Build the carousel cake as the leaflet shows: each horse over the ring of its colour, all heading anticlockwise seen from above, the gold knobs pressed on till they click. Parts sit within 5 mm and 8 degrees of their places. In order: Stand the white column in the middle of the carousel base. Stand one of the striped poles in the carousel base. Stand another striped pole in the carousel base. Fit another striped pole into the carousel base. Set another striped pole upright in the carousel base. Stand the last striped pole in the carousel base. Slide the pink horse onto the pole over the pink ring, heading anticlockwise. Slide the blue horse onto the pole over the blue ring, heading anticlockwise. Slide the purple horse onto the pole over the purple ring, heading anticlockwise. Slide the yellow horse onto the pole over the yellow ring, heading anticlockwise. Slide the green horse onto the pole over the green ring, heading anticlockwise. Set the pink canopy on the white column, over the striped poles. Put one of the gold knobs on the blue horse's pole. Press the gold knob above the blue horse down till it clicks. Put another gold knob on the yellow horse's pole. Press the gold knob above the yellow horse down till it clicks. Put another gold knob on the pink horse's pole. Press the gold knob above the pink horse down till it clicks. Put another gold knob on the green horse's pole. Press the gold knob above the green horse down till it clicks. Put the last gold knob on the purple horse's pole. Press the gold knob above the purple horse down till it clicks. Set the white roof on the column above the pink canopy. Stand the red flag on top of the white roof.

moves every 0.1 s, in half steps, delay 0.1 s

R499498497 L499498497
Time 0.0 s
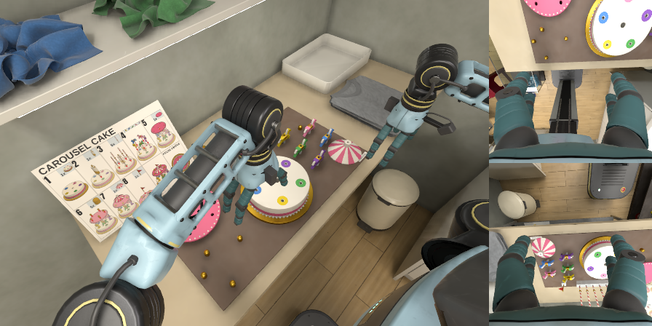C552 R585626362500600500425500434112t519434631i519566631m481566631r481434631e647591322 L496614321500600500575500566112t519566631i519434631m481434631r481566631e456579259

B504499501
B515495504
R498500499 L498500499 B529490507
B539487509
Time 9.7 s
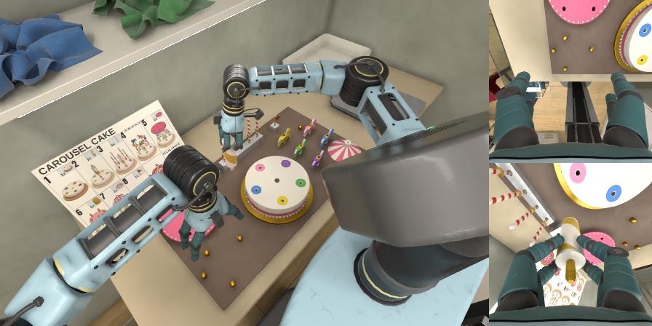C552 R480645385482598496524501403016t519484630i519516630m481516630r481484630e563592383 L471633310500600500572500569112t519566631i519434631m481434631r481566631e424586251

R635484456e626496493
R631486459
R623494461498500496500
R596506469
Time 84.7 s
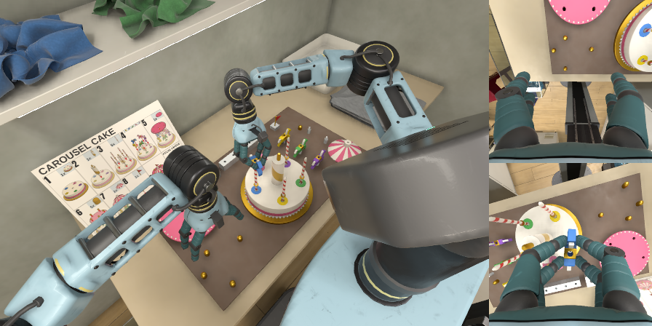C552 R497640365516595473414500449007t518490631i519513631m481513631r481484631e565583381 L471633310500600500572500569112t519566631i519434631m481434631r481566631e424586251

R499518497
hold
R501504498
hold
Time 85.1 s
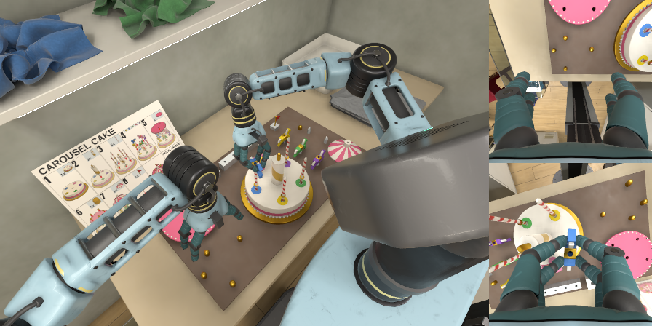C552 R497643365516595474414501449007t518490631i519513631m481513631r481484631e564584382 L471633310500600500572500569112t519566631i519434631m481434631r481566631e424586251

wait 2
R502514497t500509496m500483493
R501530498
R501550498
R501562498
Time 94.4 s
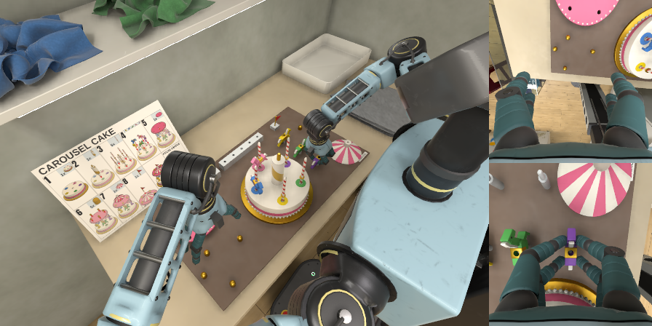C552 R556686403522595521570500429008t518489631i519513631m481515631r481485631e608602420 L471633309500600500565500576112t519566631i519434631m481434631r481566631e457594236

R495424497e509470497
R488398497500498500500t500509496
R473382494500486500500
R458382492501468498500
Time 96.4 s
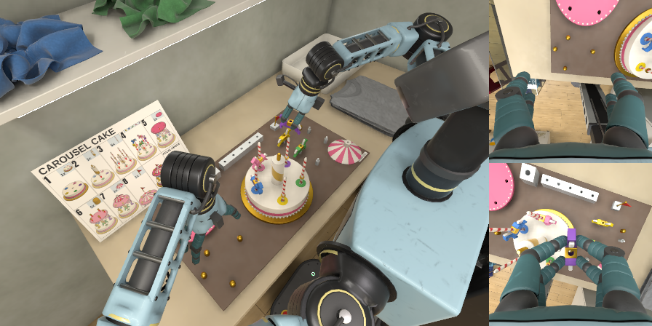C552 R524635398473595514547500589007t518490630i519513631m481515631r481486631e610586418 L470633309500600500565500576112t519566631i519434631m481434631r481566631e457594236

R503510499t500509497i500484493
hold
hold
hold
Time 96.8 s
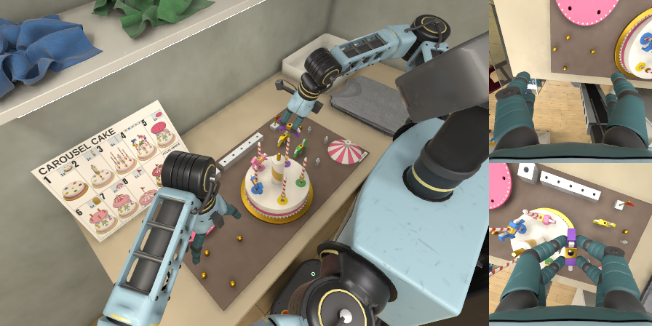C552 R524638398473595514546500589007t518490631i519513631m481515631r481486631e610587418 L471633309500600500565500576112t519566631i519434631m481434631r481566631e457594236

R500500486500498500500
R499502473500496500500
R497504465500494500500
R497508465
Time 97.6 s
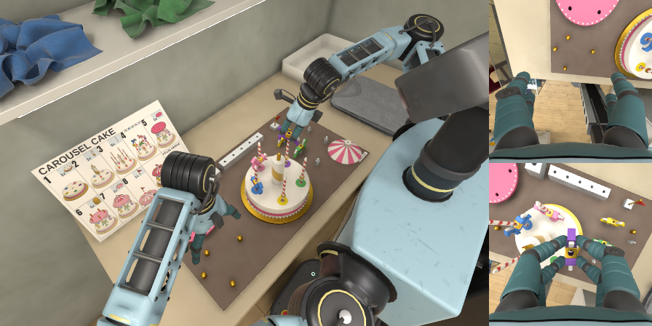C552 R523641391473595513543500590007t518490631i519513631m481515631r481486631e606587419 L470633309500600500565500576112t519566631i519434631m481434631r481566631e457594236

R503512499
hold
hold
hold
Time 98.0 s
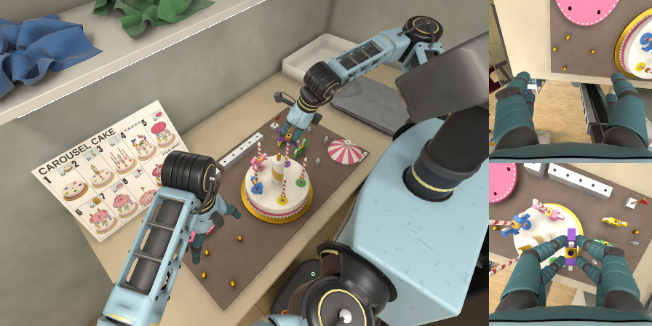C552 R523643391472595513543501590007t518490631i519513631m481515631r481486631e607588419 L471633309500600500565500576112t519566631i519434631m481434631r481566631e457594236

R503512499e498498499
R502530501
R502550501
R503564499
R503570499
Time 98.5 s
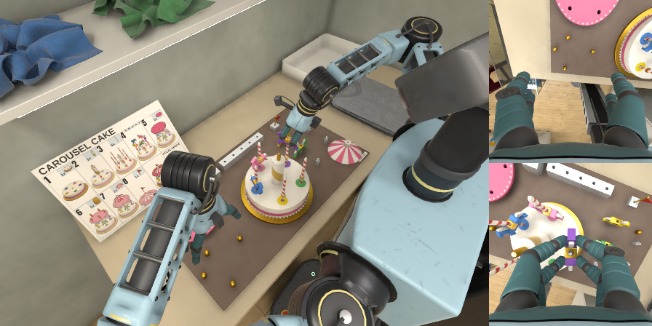C552 R523648392472595513543501590007t518490631i519513631m481515631r481486631e606589419 L471633309500600500565500576112t519566631i519434631m481434631r481566631e457594236

R503570499
R503562499
R504550498
R502536497
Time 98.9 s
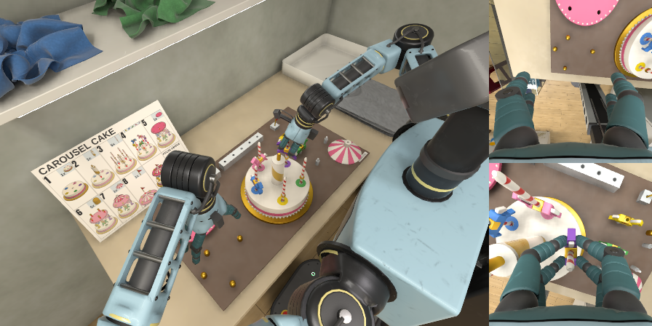C552 R523660392473595513543501590007t518490631i519513631m481515631r481486631e605593420 L471633309500600500565500576112t519566631i519434631m481434631r481566631e457594236

R501522498
hold
hold
R503500499
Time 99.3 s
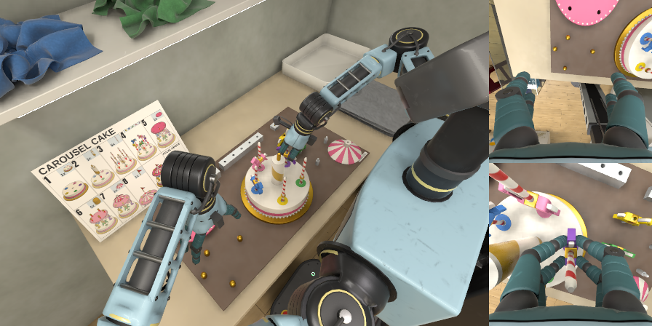C552 R523665392472595513543500590007t518490631i519513631m481515631r481486631e604595420 L471633309500600500565500576112t519566631i519434631m481434631r481566631e457594236

hold
hold
hold
R501498498t500507497i500488494m500488495r500512495
Rt500502499i500496498m500496498r500504498
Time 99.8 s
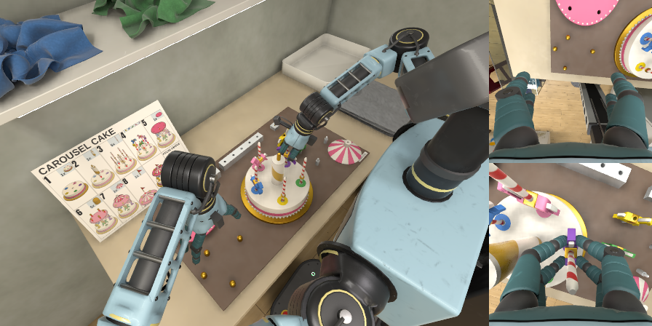C552 R523665392472595513543501590007t518490631i519513631m481515631r481486631e604595420 L471633309500600500565500576112t519566631i519434631m481434631r481566631e457594236

Rt500499500i500501500m500501500r500499500
R501494498t500497500i500503500m500503500r500497500
R503480499t500495500i500505500m500505500r500495500e501486498
R503462499t500490500i500508500m500508500r500492500
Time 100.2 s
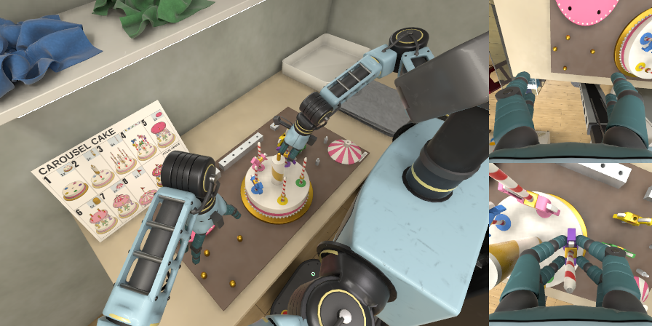C552 R523665392472595513543501590011t518488631i519515631m481516631r481484631e604595420 L471633309500600500565500576112t519566631i519434631m481434631r481566631e457594236

R503436499i500505500m500505500r500496500
R501414498t500495500m500501500
R501400498m500499500
R501398498501502498500
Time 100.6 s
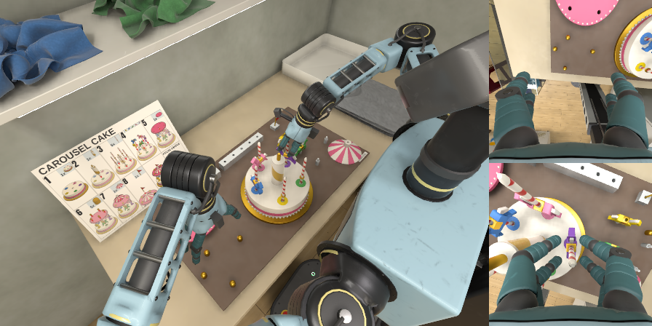C552 R523655392472595513543501590026t518479631i519521631m481522631r481478631e606591420 L471633309500600500565500576112t519566631i519434631m481434631r481566631e457593236

R503408507501510498500
R504426517500524500500
R504460541500542500500e500482496
R506494561500562500500e498492499
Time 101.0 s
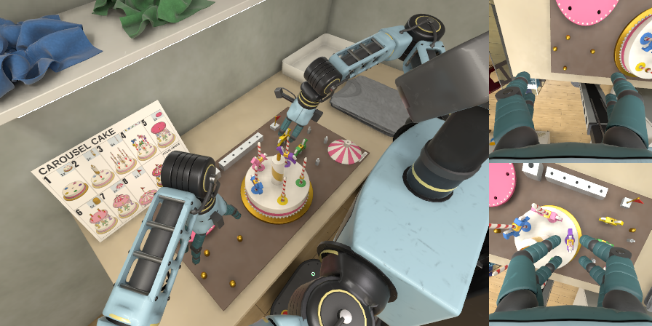C552 R523638394473595515551500586026t518479631i519521631m481521631r481478631e607586419 L471633309500600500565500576112t519566631i519434631m481434631r481566631e457593236

R508526576500582500500e490500501
R508542584500596500500
R508550584503604499500
R507550581503608499500
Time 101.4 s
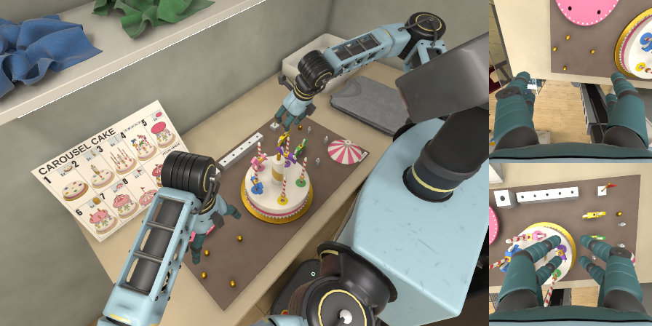C552 R524641405482595524581501558026t518479631i519521631m481521631r481478631e606586419 L471633309500600500565500576112t519566631i519434631m481434631r481566631e457594236

R506554575503610499500
R505558573503610499500e447508504
R506568568503610499500
R505578565503608499500
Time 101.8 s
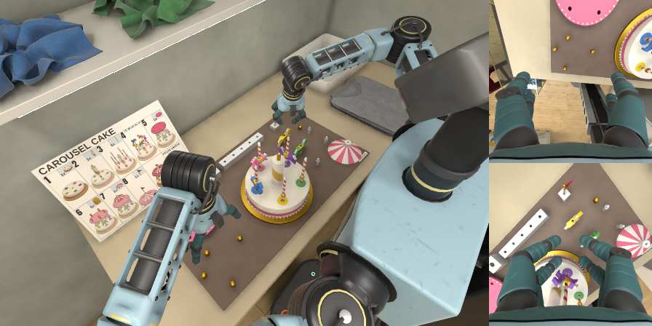C552 R526650420502596530600500496026t518479631i519521631m481521631r481478631e599588420 L471633309500600500565500576112t519566631i519434631m481434631r481566631e457594236

R505588555503600499500
R504594545503586499500
R503582528502558501500
R503562514502530501500
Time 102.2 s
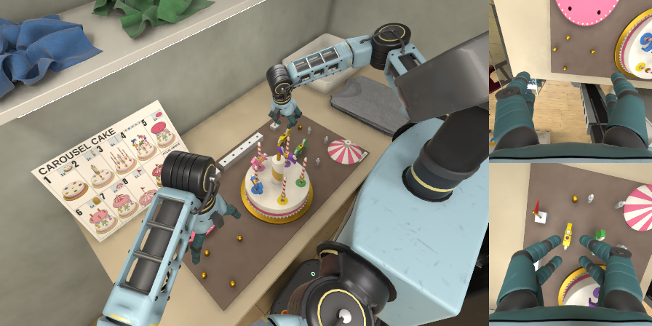C552 R526665430520595524579499439026t518479631i519521631m481521631r481478631e590593420 L470633309500600500565500576112t519566631i519434631m481434631r481566631e457594236

R505538503
R503522499502502501500
hold
R501504498
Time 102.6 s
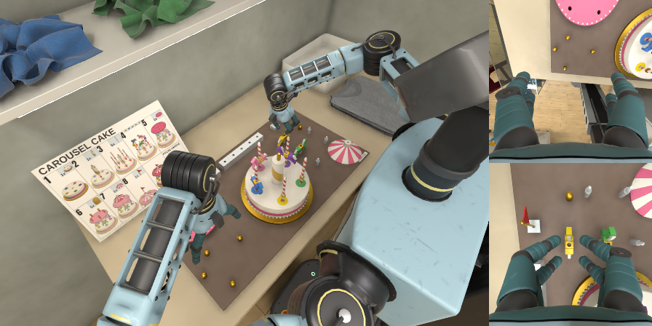C552 R527674432522595521570499429026t518479631i519521631m481521631r481478631e587597420 L471633309500600500565500576112t519566631i519434631m481434631r481566631e457594236

hold
hold
hold
R503514499t500498500i500502500m500502500r500499500
R503530502
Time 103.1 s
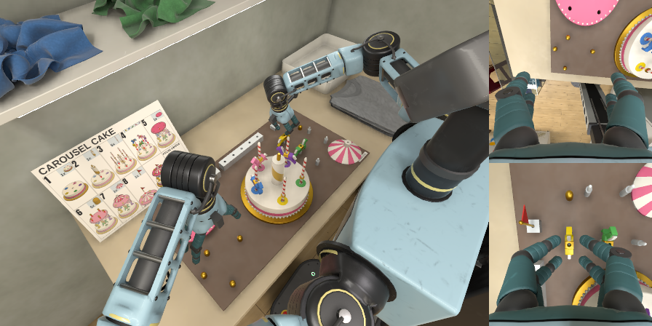C552 R527674432522595522570500429026t518479631i519521631m481521631r481478631e587597420 L471633309500600500565500576112t519566631i519434631m481434631r481566631e457594236

R502548504
R502554504r500499500
R502548504
R503534502
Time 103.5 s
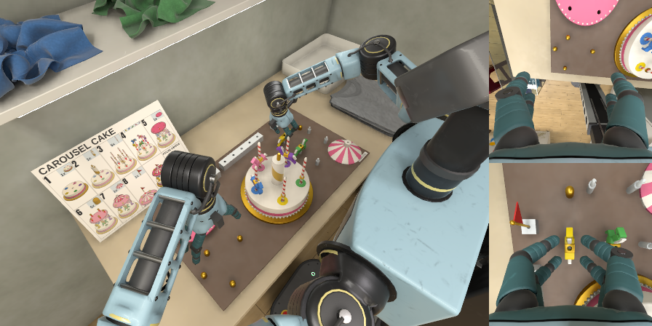C552 R527681433522595521570499429029t518477631i519523631m481523631r481477631e586600420 L471633309500600500565500576112t519566631i519434631m481434631r481566631e457594236

R502516501501500503500
hold
hold
hold
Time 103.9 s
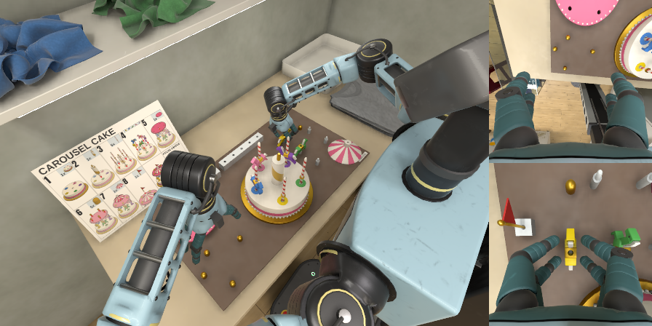C552 R527686433522595521570500429029t518477631i519523631m481523631r481477631e585602420 L471633309500600500565500576112t519566631i519434631m481434631r481566631e457594236

R501500498t500505500i500496500m500495500r500506500
R501502498
Rt500505500i500496500
Rt500505500i500496500m500495500r500506500
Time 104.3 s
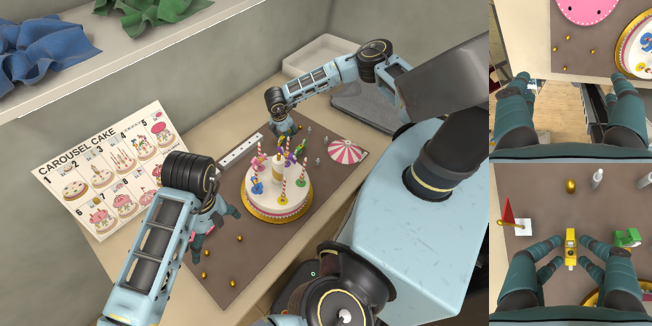C552 R527686433522595521570500429023t518481631i519520631m481519631r481481631e585602420 L471633309500600500565500576112t519566631i519434631m481434631r481566631e457594236

Rt500505500i500496500m500495500r500506500
Rt500505500i500496500m500495500r500506500
Rt500505500i500496500m500501500r500501499
Rt500505500i500496500m500501500r500500499
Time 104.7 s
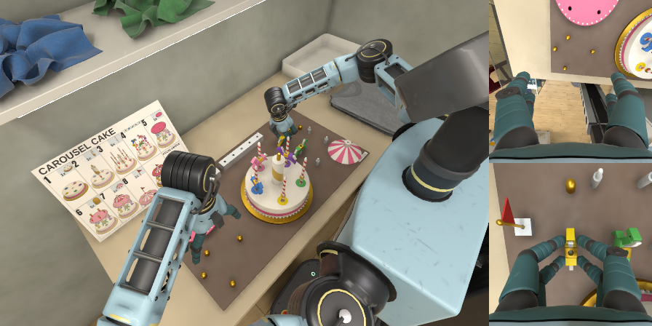C552 R527686433522595521570500429013t518487631i519516631m481516632r481485632e585602420 L471633309500600500565500576112t519566631i519434631m481434631r481566631e457594236

Rt500505500i500496500
R503496499t500501500i500499500m500497499r500503499
R503480499t500504498i500493497m500491497r500510497
R502458497500502500500t500508495i500486494m500485494r500516494
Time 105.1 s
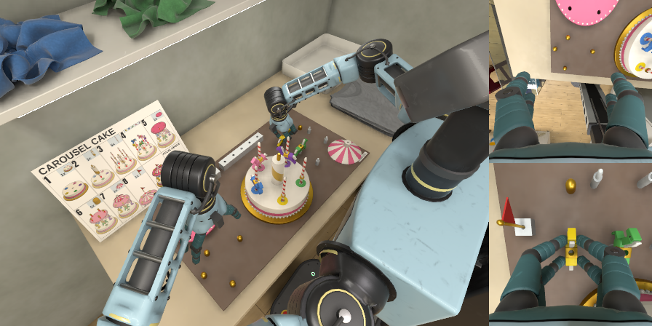C552 R527686433522595521570500429010t518489632i519515631m481517631r481485631e585602420 L471633309500600500565500576112t519566631i519434631m481434631r481566631e457594236

R502426494500504500500t500511495i500483492m500483493r500517493e509468501
R501398491500508500500t500510495i500484493e512456500
R500380481500514500500t500509496e513450499
R499372468501518498500
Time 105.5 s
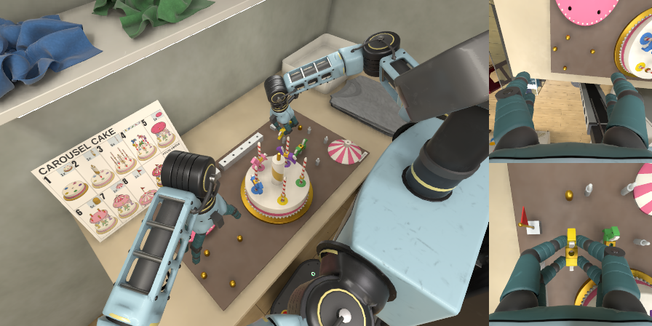C552 R527672432522595521568501427007t518490630i519513630m481516631r481487631e587597420 L471633309500600500565500576112t519566631i519434631m481434631r481566631e457594236

R497374453499520497500
R497378438499522497500
R494390420498524499500
R495402404498526499500
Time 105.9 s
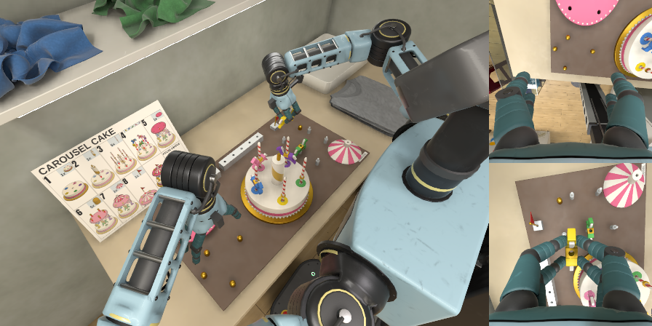C552 R526651424524595518559501419007t518490630i519513630m481516631r481487631e589589420 L471633309500600500565500576112t519566631i519434631m481434631r481566631e457594236

R494418391498526499500
R493432381499528497500e461450479
R492446373499528497500e455442473
R490458368498528499500
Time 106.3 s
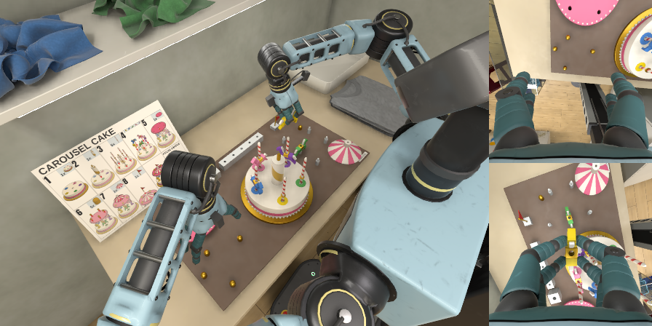C552 R525637405527595514545501411007t518490630i519513630m481516631r481487631e585582417 L471633309500600500565500576112t519566631i519434631m481434631r481566631e457594236

R490466365498528499500
R493470364498526499500
R493474364498526499500
R493476364497524501500
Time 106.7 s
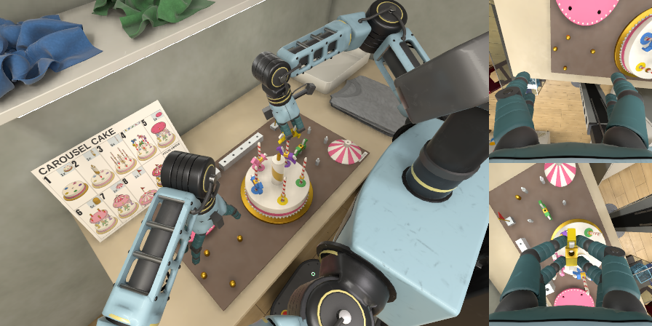C552 R523630381529595510530501405007t518490630i519513630m481516631r481487631e576574412 L470633309500600500565500576112t519566631i519434631m481434631r481566631e457594236

R493480364497522501500
R493490367497518501500
R495514387498514499500
R496540414497512501500
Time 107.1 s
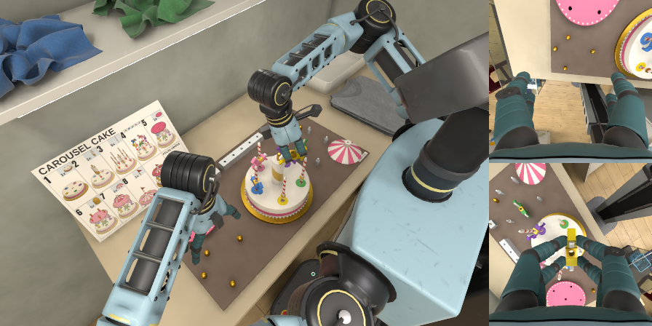C552 R521628358530595507518501402007t518490630i519513630m481516631r481487631e565570405 L470633309500600500565500576112t519566631i519434631m481434631r481566631e457594236

R498552448e465510480
R501552477
R503538492
R504524498
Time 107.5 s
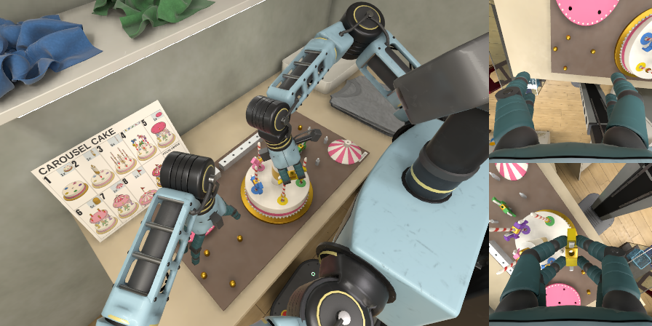C552 R521636350531595505514500401007t518490630i519513630m481516631r481487631e558570400 L470633309500600500565500576112t519566631i519434631m481434631r481566631e457594236

R503512499
R503504499500500500500
hold
hold
